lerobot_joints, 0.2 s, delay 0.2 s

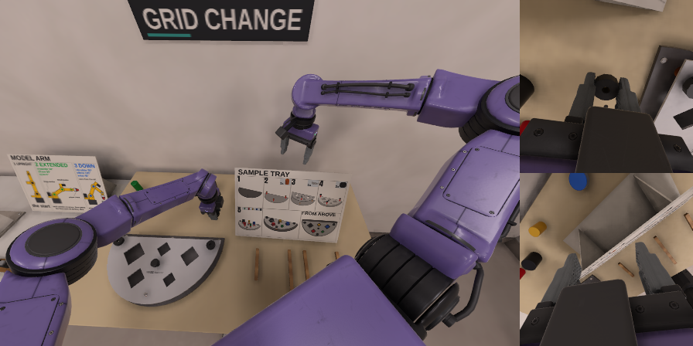R joints 164 54 17 110 -31 -92 118, 453 -353 325, 0 0 -100, -90 -44 0, 74. L joints 91 -1 60 66 83 74 98, 522 -42 72, 0 0 -100, -82 57 0, 30. Torso joints 839. Base. Camera 120 -38 732, 58 -31 -75, -47 -88 0
{"right_j1.pos": 163.7, "right_j2.pos": 54.4, "right_j3.pos": 17.0, "right_j4.pos": 109.8, "right_j5.pos": -30.9, "right_j6.pos": -91.8, "right_j7.pos": 117.5, "right_grip.pos": 79, "left_j1.pos": 91.0, "left_j2.pos": -1.1, "left_j3.pos": 59.9, "left_j4.pos": 65.9, "left_j5.pos": 83.4, "left_j6.pos": 74.4, "left_j7.pos": 97.6, "left_grip.pos": 32, "t1.pos": 839.0, "forward.pos": 0.0, "left.pos": 0.0, "turn_left.pos": 0.0}

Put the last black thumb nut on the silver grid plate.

{"right_j1.pos": 163.7, "right_j2.pos": 54.5, "right_j3.pos": 17.0, "right_j4.pos": 109.8, "right_j5.pos": -31.0, "right_j6.pos": -91.8, "right_j7.pos": 117.5, "right_grip.pos": 79, "left_j1.pos": 101.1, "left_j2.pos": 18.7, "left_j3.pos": 56.8, "left_j4.pos": 95.3, "left_j5.pos": 79.6, "left_j6.pos": 70.5, "left_j7.pos": 124.2, "left_grip.pos": 0, "t1.pos": 839.3, "forward.pos": 0.0, "left.pos": 0.0, "turn_left.pos": 0.0}
